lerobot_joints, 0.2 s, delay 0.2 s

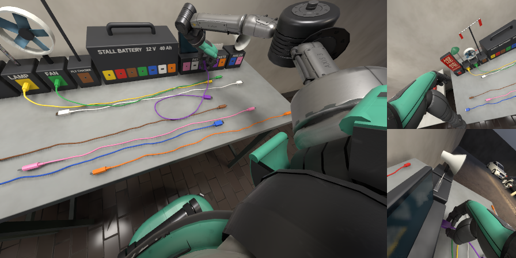R joints 113 47 -114 69 -112 101 -48, 593 -457 54, 8 -9 -99, -35 -93 6, 9, tips 13 34 124, 23 61 125, 7 56 124, -10 42 56, -22 42 51. L joints 139 59 -65 102 95 -115 44, 409 259 440, 0 0 -100, -100 0 0, 96, tips 15 12 123, 21 -106 124, 4 -106 125, -13 -107 122, -28 -104 102. Torso joints 177. Base. Head -34 46. Camera 153 -46 389, 41 -39 -82, -55 -82 12
{"right_j1.pos": 113.2, "right_j2.pos": 47.1, "right_j3.pos": -113.7, "right_j4.pos": 69.5, "right_j5.pos": -111.5, "right_j6.pos": 100.9, "right_j7.pos": -47.7, "right_grip.pos": 10, "right_thumb_x.pos": 13.4, "right_thumb_y.pos": 34.4, "right_thumb_z.pos": 124.0, "right_index_x.pos": 23.2, "right_index_y.pos": 60.6, "right_index_z.pos": 125.4, "right_middle_x.pos": 6.6, "right_middle_y.pos": 56.5, "right_middle_z.pos": 124.0, "right_ring_x.pos": -10.0, "right_ring_y.pos": 42.3, "right_ring_z.pos": 56.1, "right_little_x.pos": -21.8, "right_little_y.pos": 41.8, "right_little_z.pos": 50.5, "left_j1.pos": 139.0, "left_j2.pos": 59.1, "left_j3.pos": -64.9, "left_j4.pos": 101.6, "left_j5.pos": 95.2, "left_j6.pos": -114.5, "left_j7.pos": 43.6, "left_grip.pos": 100, "left_thumb_x.pos": 15.0, "left_thumb_y.pos": 12.0, "left_thumb_z.pos": 123.1, "left_index_x.pos": 21.1, "left_index_y.pos": -105.7, "left_index_z.pos": 124.2, "left_middle_x.pos": 4.0, "left_middle_y.pos": -106.2, "left_middle_z.pos": 125.3, "left_ring_x.pos": -12.5, "left_ring_y.pos": -106.9, "left_ring_z.pos": 121.5, "left_little_x.pos": -28.1, "left_little_y.pos": -104.4, "left_little_z.pos": 102.2, "t1.pos": 177.4, "forward.pos": 0.0, "left.pos": 0.0, "turn_left.pos": 0.0, "pan.pos": -34.4, "tilt.pos": 45.9}

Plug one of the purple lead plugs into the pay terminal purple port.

{"right_j1.pos": 111.8, "right_j2.pos": 43.4, "right_j3.pos": -113.3, "right_j4.pos": 63.2, "right_j5.pos": -111.2, "right_j6.pos": 99.5, "right_j7.pos": -49.9, "right_grip.pos": 0, "right_thumb_x.pos": 18.0, "right_thumb_y.pos": 59.8, "right_thumb_z.pos": 114.0, "right_index_x.pos": 21.9, "right_index_y.pos": 47.9, "right_index_z.pos": 121.2, "right_middle_x.pos": 5.8, "right_middle_y.pos": 46.6, "right_middle_z.pos": 119.1, "right_ring_x.pos": -10.1, "right_ring_y.pos": 42.5, "right_ring_z.pos": 55.8, "right_little_x.pos": -21.4, "right_little_y.pos": 41.8, "right_little_z.pos": 50.5, "left_j1.pos": 138.7, "left_j2.pos": 58.8, "left_j3.pos": -65.2, "left_j4.pos": 101.2, "left_j5.pos": 94.8, "left_j6.pos": -114.2, "left_j7.pos": 43.3, "left_grip.pos": 100, "left_thumb_x.pos": 15.0, "left_thumb_y.pos": 12.0, "left_thumb_z.pos": 123.1, "left_index_x.pos": 21.1, "left_index_y.pos": -105.7, "left_index_z.pos": 124.2, "left_middle_x.pos": 4.0, "left_middle_y.pos": -106.2, "left_middle_z.pos": 125.3, "left_ring_x.pos": -12.6, "left_ring_y.pos": -106.9, "left_ring_z.pos": 121.5, "left_little_x.pos": -28.1, "left_little_y.pos": -104.4, "left_little_z.pos": 102.2, "t1.pos": 177.4, "forward.pos": -0.1, "left.pos": 0.0, "turn_left.pos": 0.0, "pan.pos": -34.4, "tilt.pos": 45.9}
